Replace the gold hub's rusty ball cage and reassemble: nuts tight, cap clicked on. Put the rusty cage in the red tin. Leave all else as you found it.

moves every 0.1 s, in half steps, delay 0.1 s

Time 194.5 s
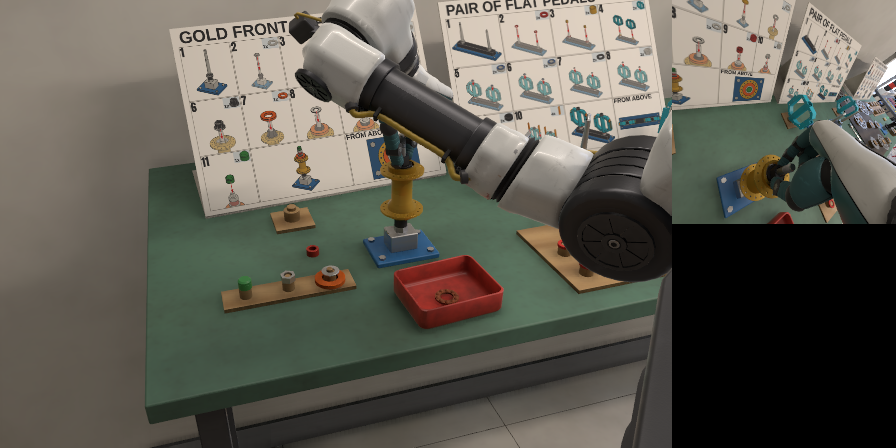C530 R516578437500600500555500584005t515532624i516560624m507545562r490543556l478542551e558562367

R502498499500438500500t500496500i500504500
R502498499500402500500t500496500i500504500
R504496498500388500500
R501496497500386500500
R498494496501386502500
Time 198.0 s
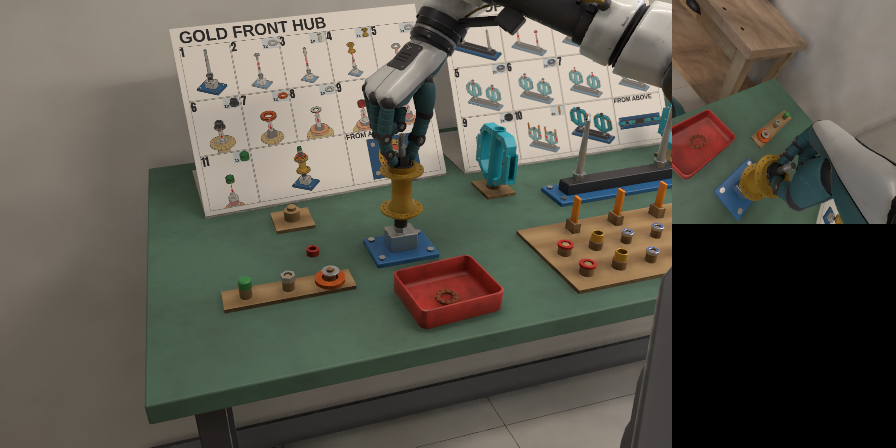C530 R516578437501600500411500454004t515534623i516562625m506544565r490541558l478541553e590540397

R501498497500588500500t502512496i502486495m500501498r500501499
R501498497501584502500t502513496i502484495
R501496497503584501500r499501499
R500496496503586501500r499501499
R498498496501586502500i503484494
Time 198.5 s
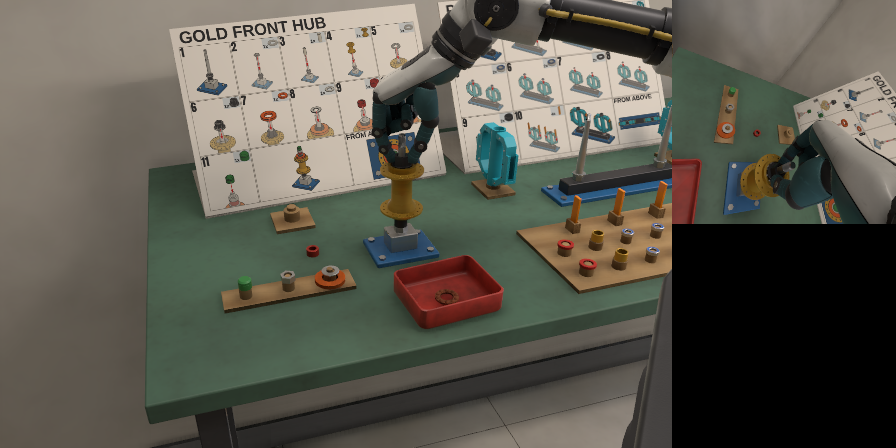C530 R516578437500600500405500532004t516535624i515562625m506545563r490542556l478542551e609539394

R499498498500592500500
R499498498502602499500
R499498498501606497500
R499498498499612498500t500514495i502486495
R498498496499612498500
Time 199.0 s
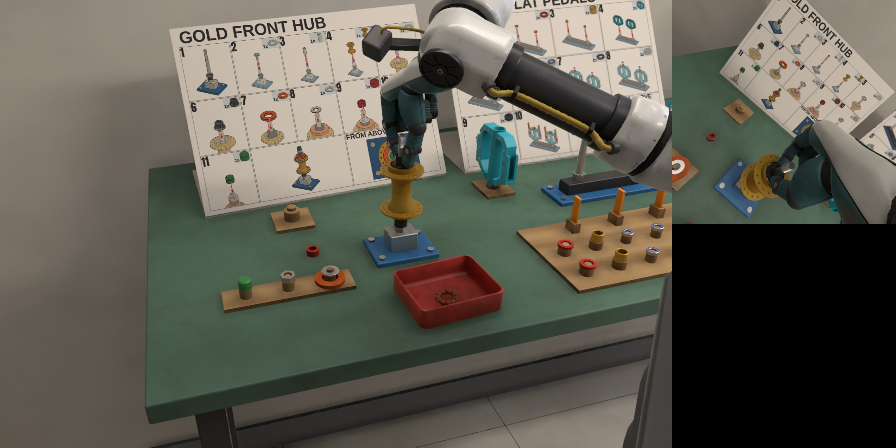C530 R517578437499600499467500595004t516533624i516560625m506545563r490543556l478542551e592560377

R498498496501612497500
R499498498501600497500
R499498498500578496500t502516495i501488496
R499496498500550496500
Rt504515495
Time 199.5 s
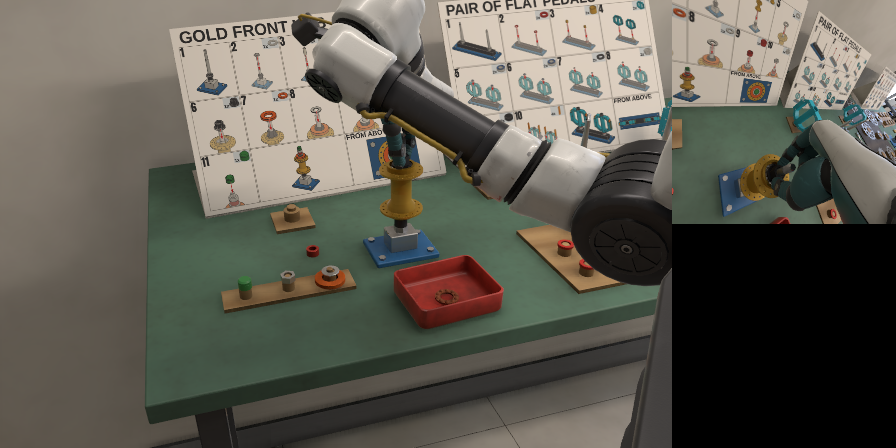C530 R516578437500600500551500586004t514533624i516560625m506545563r490543556l478542551e561563367

R501496497500504500500
hold
hold
R499496498499498498500t502511497i501491497
R499498498499488498500t500503499i500497499
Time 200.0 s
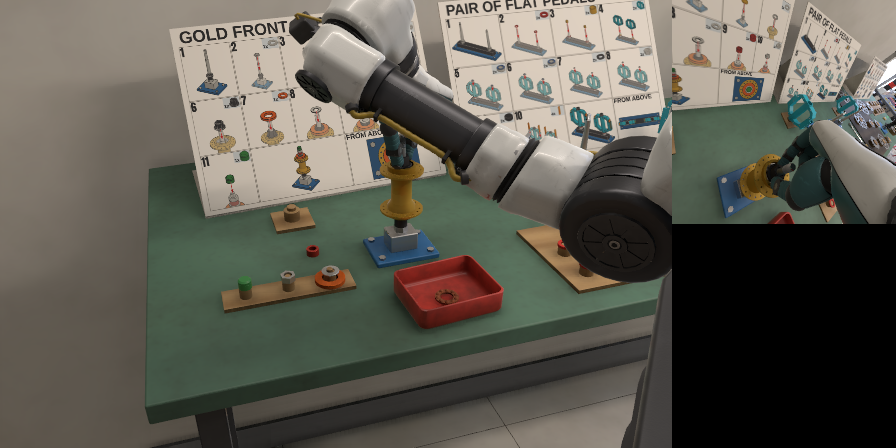C530 R516578437500600500555500583005t515533624i516560625m506545563r490543556l478542551e558562367

R500498500500450500500t500499500i500501500
R502498499500410500500t500497500i500503500
R504498498500390500500t500496500i500505500
R504498498500386500500
R501496497500386500500
